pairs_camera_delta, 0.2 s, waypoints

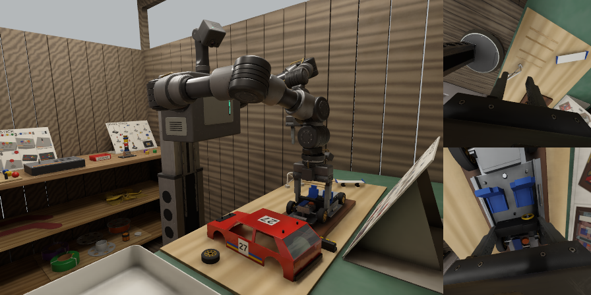R 288 170 818, 3 99 16, 75 8 -66, 83. L 355 -26 1179, 4 99 16, 87 5 -49, 38. Base. Camera 1215, -3 -99 -16

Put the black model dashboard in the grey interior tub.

R: position x=+0 y=+1 z=+0 rotation rx=+0.0 ry=+0.1 rz=+0.0 grip=+10 | L: position x=+0 y=+0 z=+1 rotation rx=-0.1 ry=+0.0 rz=+0.1 | base forward=+0 left=+0 turn_left=+0.0
